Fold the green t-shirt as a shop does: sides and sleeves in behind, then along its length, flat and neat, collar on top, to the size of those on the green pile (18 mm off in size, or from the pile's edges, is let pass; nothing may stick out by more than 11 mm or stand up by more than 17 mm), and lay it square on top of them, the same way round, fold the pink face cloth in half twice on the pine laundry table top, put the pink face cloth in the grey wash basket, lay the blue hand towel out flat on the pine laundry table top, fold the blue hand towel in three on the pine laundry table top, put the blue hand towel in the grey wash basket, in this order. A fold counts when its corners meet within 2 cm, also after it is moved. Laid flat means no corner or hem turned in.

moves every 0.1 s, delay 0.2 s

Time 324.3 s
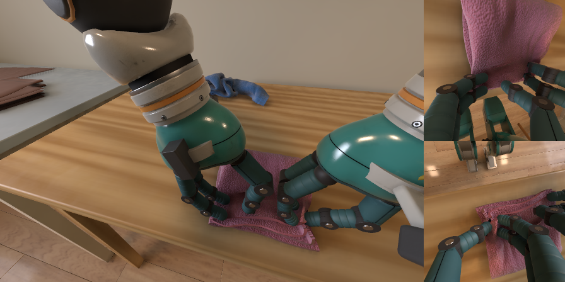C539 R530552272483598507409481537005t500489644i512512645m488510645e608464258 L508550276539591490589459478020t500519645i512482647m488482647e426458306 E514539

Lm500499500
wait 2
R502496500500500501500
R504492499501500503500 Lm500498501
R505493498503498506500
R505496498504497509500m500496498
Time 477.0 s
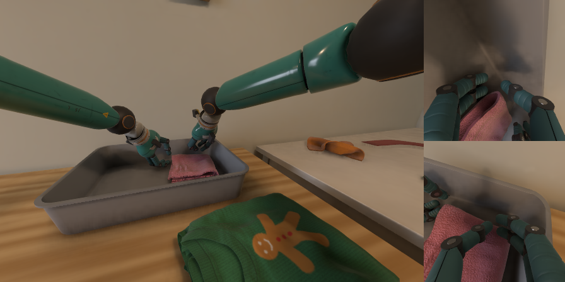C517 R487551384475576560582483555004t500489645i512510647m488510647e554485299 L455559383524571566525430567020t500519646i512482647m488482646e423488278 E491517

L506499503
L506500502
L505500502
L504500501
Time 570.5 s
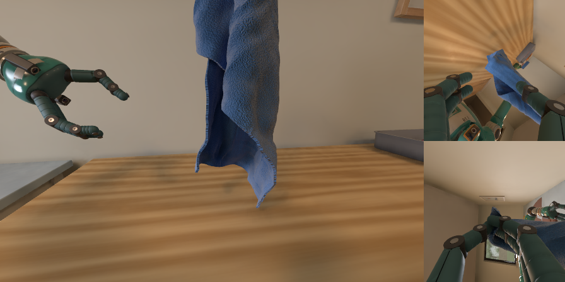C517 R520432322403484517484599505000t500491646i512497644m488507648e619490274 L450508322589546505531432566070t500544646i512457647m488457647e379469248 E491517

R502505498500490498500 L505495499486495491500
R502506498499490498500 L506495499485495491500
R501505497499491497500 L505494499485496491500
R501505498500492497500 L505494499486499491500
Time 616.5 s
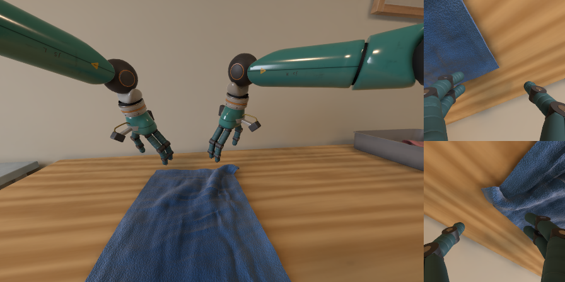C517 R510544363486594530429511431096t500443646i512556647m488555647e575489298 L454547362508593535408493539095t500557645i512444647m488444647e416470278 E491517

R499505499498516506500 L509506502499485495500
R499505498499516506500 L509506501499485495500
R499506498499517506500 L509506502499486495500
R499506498498517506500 L509506502499486496500
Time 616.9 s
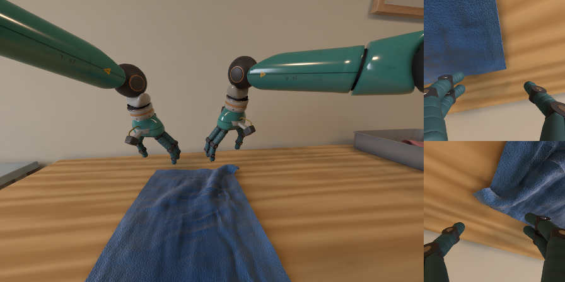C517 R510546363485594531413502451096t500443646i512556647m488555647e576492297 L458549362507593536401501517095t500557645i512444647m488444647e420472279 E491517

R499507498498515506500 L509507501499486496500
R499507498499514505500 L508507502499487496500
R499506498499512504500 L507506501499489496500
R500506499499510504500 L506505501499491497500
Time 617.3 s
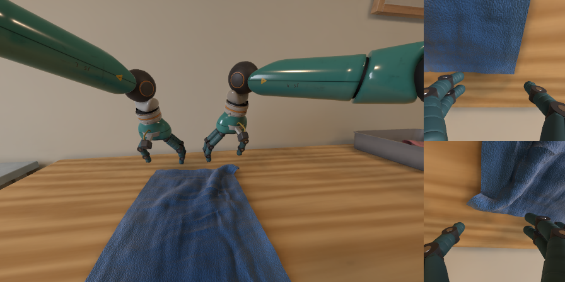C517 R509549362485594532405495470096t500443646i512556647m488555647e576495296 L462552363506593535400506499095t500557645i512444647m488444647e424474280 E491517

R500504499499508503500 L505504501500494498500
R500503499499505502500 L503503500500496499500
L501501500500498499500
R500501500500501500500
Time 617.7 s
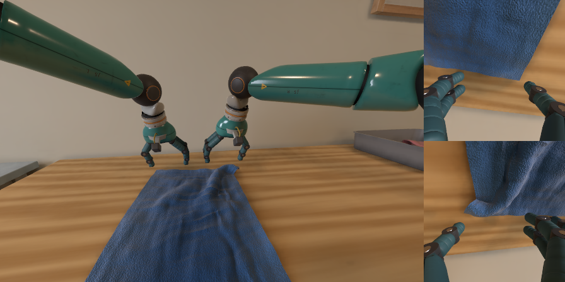C517 R509551362484593532402490483096t500443646i512556647m488555647e576497295 L464554363505593535401510488095t500557645i512444647m488444647e427475281 E491517

hold
hold
R499501500 L502500501
R497503499 L504500502
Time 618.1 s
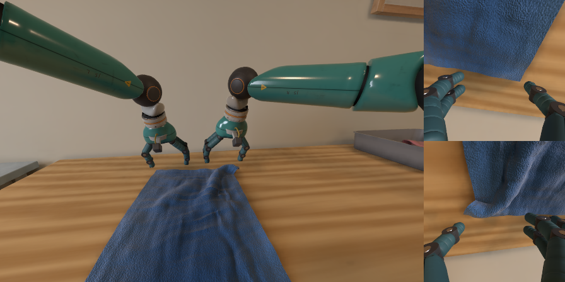C517 R509551362485593532402490484096t500443646i512556647m488555647e576497295 L464554363506593535401511488095t500557645i512444647m488444647e427475281 E491517

R496506499 L506501503
R496508500 L506502503
R496508500 L505503503
R496508500 L505504503
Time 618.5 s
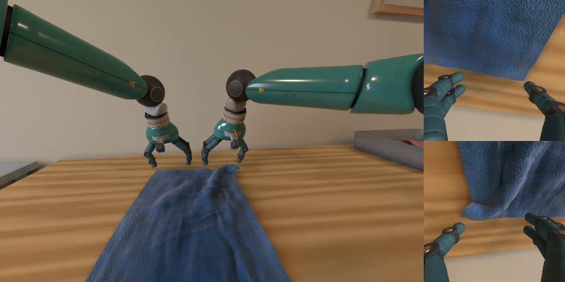C517 R508553361485593532402490484096t500443646i512556647m488555647e575498295 L466554365506593535401511488095t500557645i512444647m488444647e429476281 E491517

R497508502 L504504502
R498508504 L503504501
R499508505 L501505501
R498508505 L500507500
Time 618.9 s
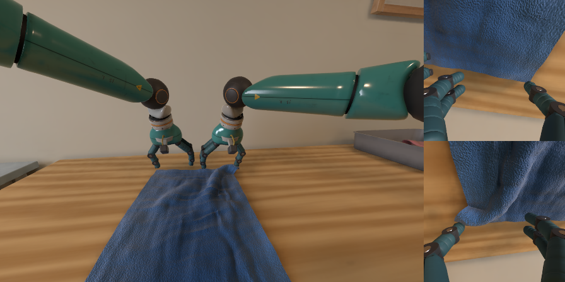C517 R506557362485593532402490484096t500443646i512556647m488555647e572500295 L468556365506593535401510488095t500557645i512444647m488444647e432478282 E491517

R498507506 L500507500
R498506506 L500506500
R499504505 L500505500
R499503504 L500503500
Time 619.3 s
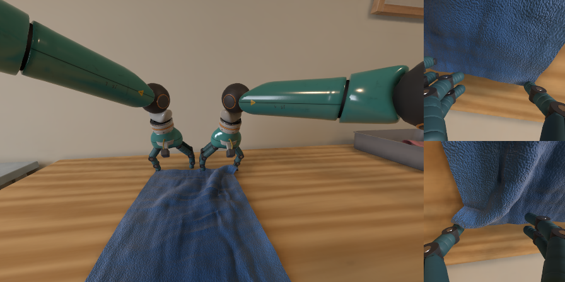C517 R505560365485593532402490484096t500443646i512556647m488555647e569500295 L468559365506593535401511488095t500557645i512444647m488444647e433480282 E491517

L500501500
hold
R500500500
hold
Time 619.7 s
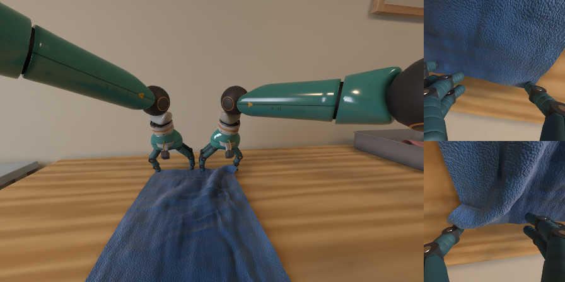C517 R505561366485593532402490483096t500443646i512556647m488555647e568500295 L468560365506593535401511488095t500557645i512444647m488444647e433481282 E491517

hold
R502497502500500499500
R504494505500500498500
R507492506501501496500
R508491506501501494500 L500501500
R510492505501501494500
R511493504501501494500
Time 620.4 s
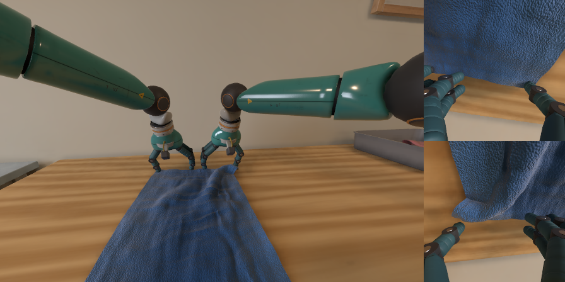C517 R508558368489594533401494484096t500443646i512556647m488555647e567498296 L468560365506593535401510488095t500557645i512444647m488444647e433481282 E491517

R513495504501502493500
R512497503501502493500
R511502501501501494500
R511505501501501495500
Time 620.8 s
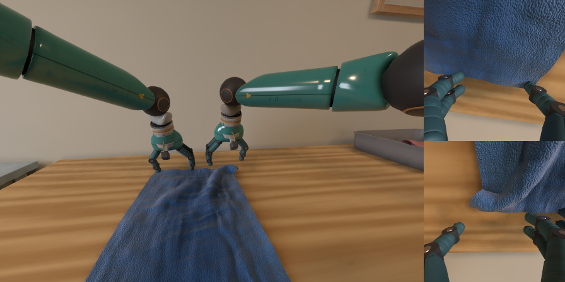C517 R514556370501594535401506486096t500443646i512556647m488555647e567495297 L468560365506593535401510488095t500557645i512444647m488444647e433481282 E491517

R509509501500501496500
R506510500500500497500
R502507500
R501502500
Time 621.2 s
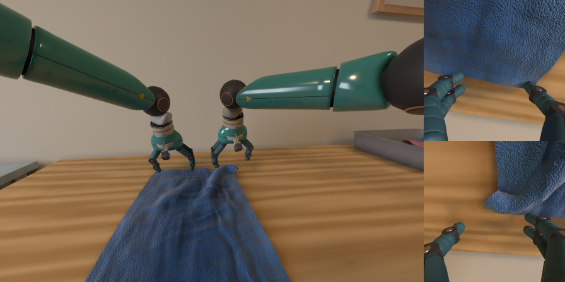C517 R517558370506593535401511487096t500443646i512556647m488555647e566496297 L468560365505593535401510488095t500557645i512444647m488444647e433481282 E491517

hold
hold
R500501500 L500501500
R500502500
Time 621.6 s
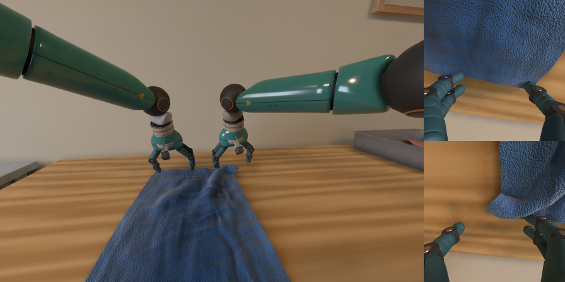C517 R518559370507593536402512487096t500443646i512556647m488555647e567496297 L468560365506593535401510488095t500557645i512444647m488444647e433481282 E491517

hold
hold
hold
R499500502 L499500500
R499500503 L497501500
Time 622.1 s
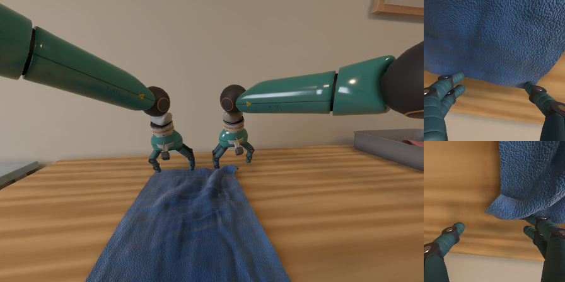C517 R518560370507593535402512487096t500443646i512556647m488555647e567497297 L468560365505593535401510488095t500557645i512444647m488444647e433481282 E491517

R499500504 L495501499
R499500505 L495500498
R498499506 L494500498
R498499506 L494500499
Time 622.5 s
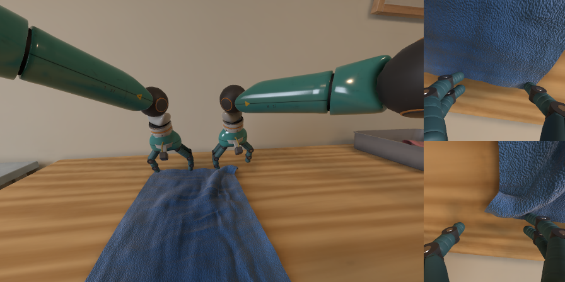C517 R517560372507593535402512487096t500443646i512556647m488555647e565496297 L466560365506593535401510488095t500557645i512444647m488444647e432481281 E491517

R498500506 L495501499
R499500505 L495501498
R499500504 L495500498
R499500504 L496500499t500501500
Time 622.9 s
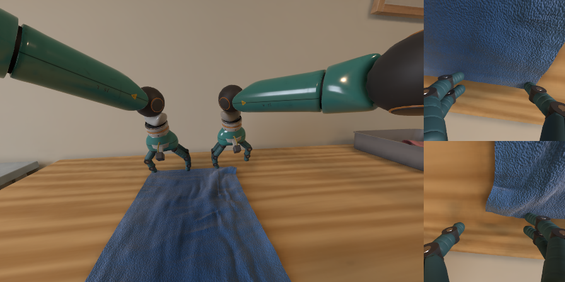C517 R517560374507593535402512487096t500443646i512556647m488555647e561495297 L463560364505593535401510488095t500557645i512444647m488444647e429480281 E491517

hold
Lt500502500
hold
hold
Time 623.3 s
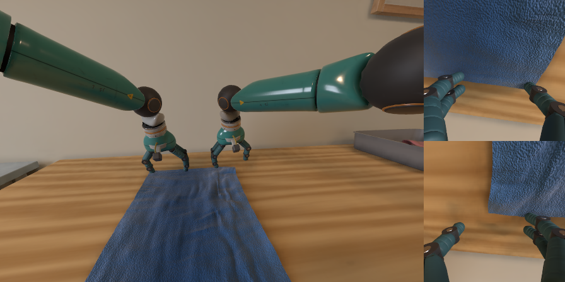C517 R516560375507593535402512487096t500443646i512556647m488555647e560495297 L463560364505593535401510488096t500558646i512444647m488444647e428480281 E491517

R500493500t500510500i500492500m500492500 L500492500500501501500t500491500i500509500m500508500
R500487500500501501500t500513500i500489500m500488500 L499483500499503501500t500487500i500512500m500512500
R500482500499503502500t500512500i500489500m500488500 L498478500498507503500i500512500m500512500
R500482498497506503500i500489500m500488500 L498481499497512505500t500493500i500512500m500512500
R500482497496507504500t500503500i500488500m500488500 L497483498497514505500t500496500i500512500m500512500
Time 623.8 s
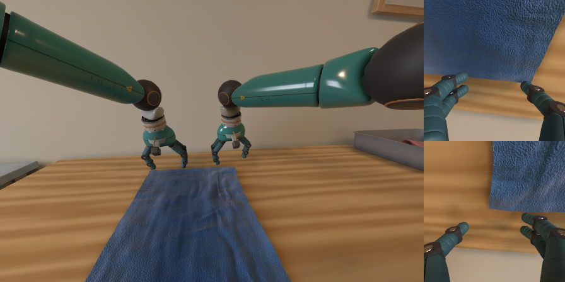C517 R516555375506594535401511489076t500454646i512547647m488546647e561493298 L462554364505594533401508493076t500547646i512454647m488454647e427476281 E491517

R499484496496507505500t500503500i500488500m500488500 L495485497497514506500t500496500i500512500m500512500
R499486495496507505500t500505500i500488500m500488500 L493489495497514506500t500494500i500512500m500512500
R499490494496507504500t500508500i500489500m500495500 L492492494496514505500t500491500i500505500m500505500
R499494495497506503500t500512500i500495500m500495500 L493495495497512505500t500488500i500505500m500505500
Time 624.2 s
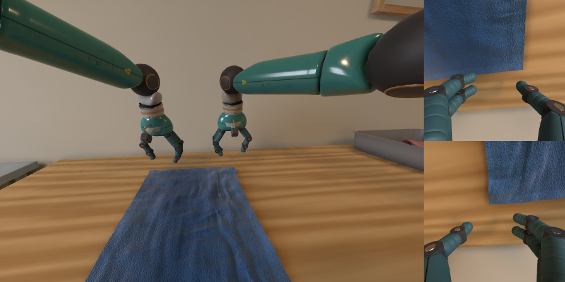C517 R516548373503596529400503499059t500458646i512534647m488533647e562490299 L460548362503596528401499514058t500542646i512467647m488467647e427473281 E491517

R499497496497504502500t500512500i500496500m500496500 L494497496498509504500t500488500i500504500m500504500
R500499497t500503499i500497499m500495499 Lt500498499i500505499m500505499
Rt500503500i500498500m500498500 Lt500497500i500502500m500502500
Rt500504499i500497499m500498499 L501500500500500500500t500496499i500502499m500503499
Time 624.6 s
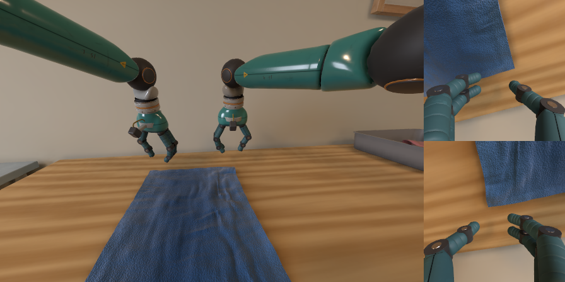C517 R516546371502597524400500506041t500469646i512528647m488528647e562489299 L458547360502597525404495528041t500530646i512472647m488472647e426472281 E491517

Rt500510498i500494499m500495499 L500500500t500490498i500505499m500505499
Rt500501500i500499500m500499500 Lt500499500i500501500m500501500 B499500500
Rt500499501i500502501m500501501 Lt500501501i500499501m500498501 B493500500
Rt500497501i500503501m500503501 Li500497501m500497501 B482500500
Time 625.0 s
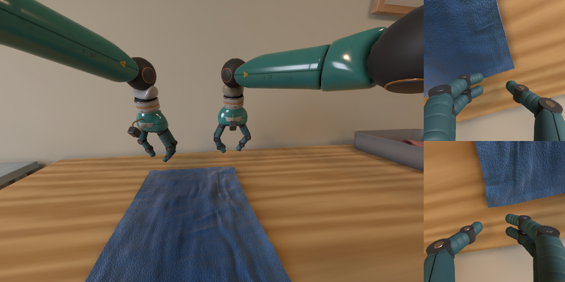C517 R516546371502597524400501506033t500474645i512524646m488524646e562489299 L458547360502597524404495528033t500526644i512476646m488476646e426471281 E491517

B470499500
B458499500
B449499500
B442498500
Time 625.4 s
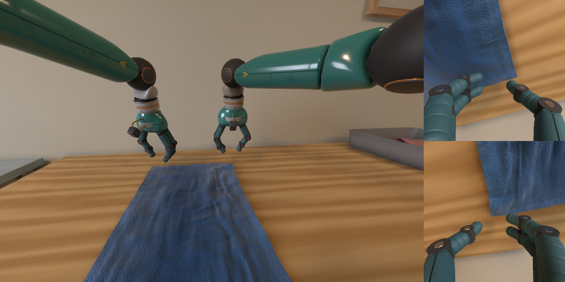C517 R516546371502597524400501506037t500472645i512526647m488527647e561489301 L458547360502597524404495528038t500528646i512473647m488473647e425471283 E491517

B438498500
B437498500
B439499500
B444499500
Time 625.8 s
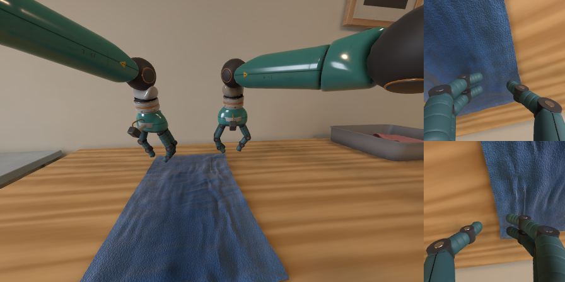C517 R516546371502597525400500506037t500472645i512526647m488527647e561489303 L458546360502597525404495528038t500528646i512473647m488473647e425472284 E491517

B450499500
B459499500
B469499500
B481499500
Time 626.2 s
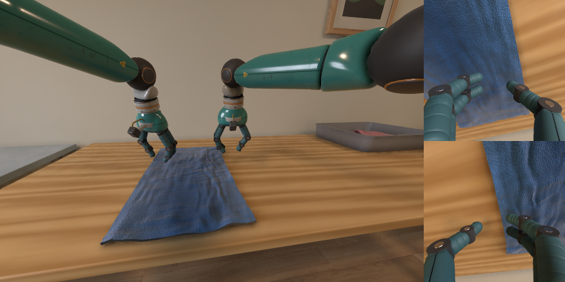C517 R516546371502597525400500506037t500472645i512526647m488527647e562489300 L458546360502597525404494528038t500528646i512473647m488473647e425472281 E491517

hold
hold
hold
hold
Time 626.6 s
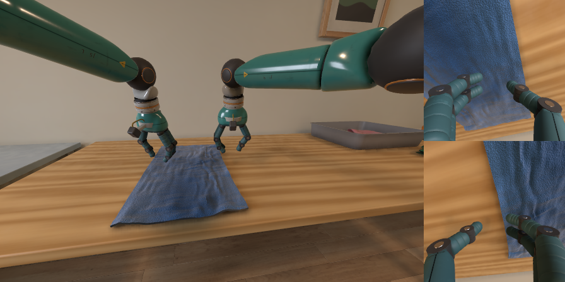C517 R516546371502597525400500506037t500472645i512526647m488527647e562489299 L458546360502597525404495528038t500528646i512473647m488473647e425472281 E491517

hold
hold
hold
hold
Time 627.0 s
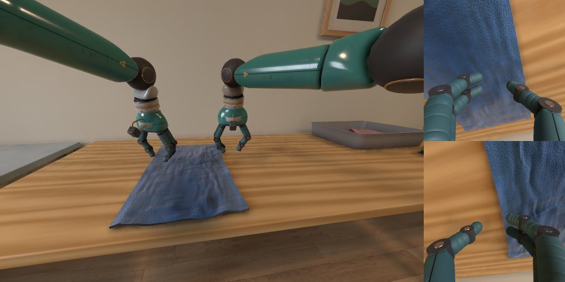C517 R516546371502597525400500506037t500472645i512526647m488527647e562489299 L458546360502597525404495528038t500528646i512473647m488473647e426472281 E491517

hold
hold
R500500498500498500500 L500500498500501500500
R500500496499495499500 L500500496499503501500
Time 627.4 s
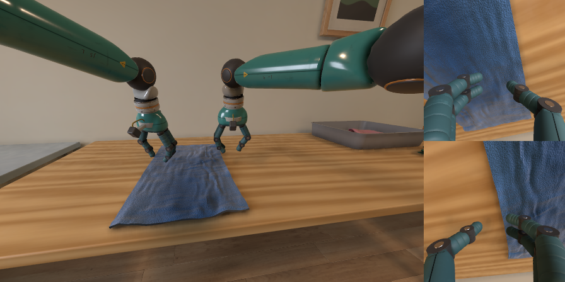C517 R516546371502597525400501506037t500472645i512526647m488527647e562489299 L458547360502597525404495528038t500528646i512473647m488473647e426472281 E491517

R500501494499492498500 L499500493499505501500
R500500491499490498500 L499500491499506501500
R500501489499488498500 L499501489499508502500
R500501488498486498500 L500501487499510502500
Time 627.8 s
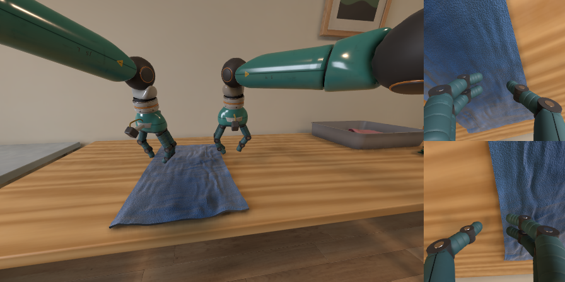C517 R516546368501597524400503492037t500472645i512526647m488527647e565489299 L458547357502597523407493536038t500528646i512473647m488473647e423471280 E491517

R500501485498483497500 L500501485498511502500
R500501484498482496500 L499501484498511503500
R500502483498482497500 L499501483498511503500
R500501484498482497500 L500501483498512503500
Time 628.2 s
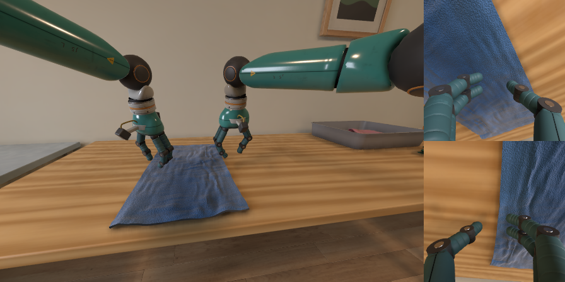C517 R515547361500598521406507467037t500472645i512526647m488527647e570490298 L458547350502598521414491551038t500528646i512473647m488473647e418469278 E491517

R500502483497481496500 L499501483497512503500
R500502483497481496500 L499502483497512503500
R500503483498482497500 L499502483498512502500
R500503483498482497500 L500502483498512502500
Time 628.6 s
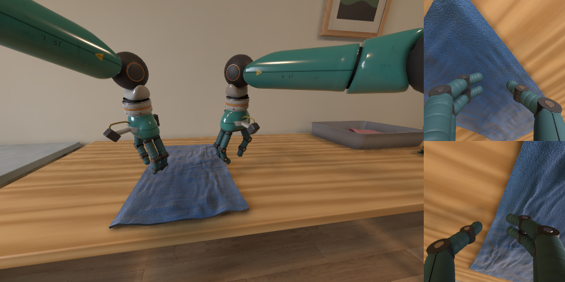C517 R516547354499598518420510441037t500472645i512526647m488527647e575491297 L457548343501599517426489566038t500528646i512473647m488473647e414467277 E491517

R500502482497481497500 L500502483498511503500
R499502482497481497500 L500502483498512503500
R500503483498482497500 L500502483498512502500
R500504482498482497500 L499502483498512501500
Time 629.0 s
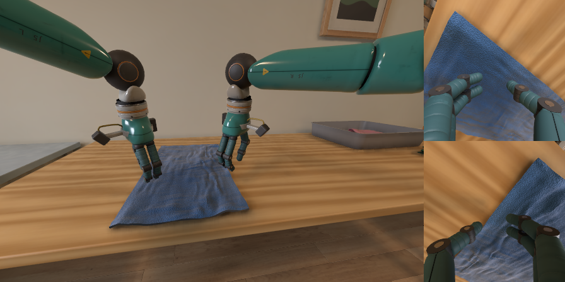C517 R516548346499599515440511421037t500472645i512526647m488527647e578491297 L457548335500599515439488579038t500528646i512473647m488473647e410465275 E491517

R500505481498481498500 L499504483497512501500
R500505482498482498500 L499505483497511501500
R500506482497482498500 L500506482497511502500
R499507481497482498500 L500506482498512502500
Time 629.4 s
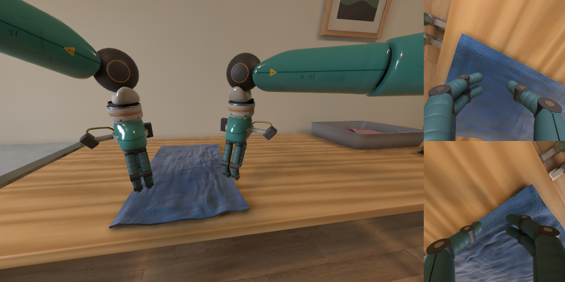C517 R516550339499599512462511408037t500472645i512526647m488527647e582491296 L457550328500599511453490587038t500528646i512473647m488473647e407465273 E491517

R499508481498482498500 L500507483498512501500
R500508481498482498500 L499508483498511501500
R500508482498483499500 L500508484498510501500
R500508484498485499500 L500506485498510501500
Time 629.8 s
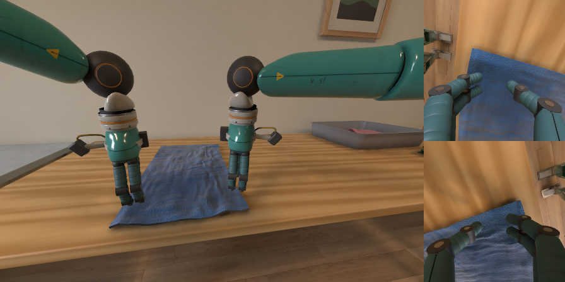C517 R515554329499600508492508401037t500472645i512526647m488527647e585492295 L457553320500600508471492595038t500528646i512473647m488473647e404465272 E491517

R500507487498487499500 L500505487498508501500
R499506489498489499500 L499505490498506500500
R500505491499492499500 L500504493499505500500
R500503493499494499500 L500503495499504501500
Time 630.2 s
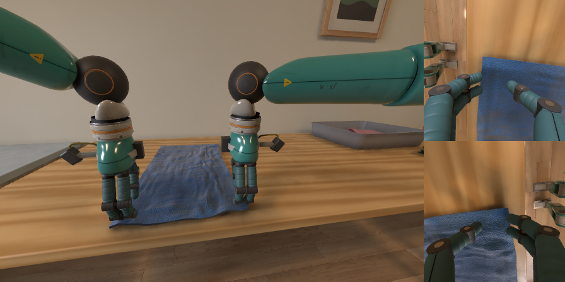C517 R515556324499600506510506401037t500472645i512526647m488527647e586494294 L457555315500600506481494598038t500528646i512473647m488473647e403466271 E491517

R500501497 L500502497
hold
hold
hold
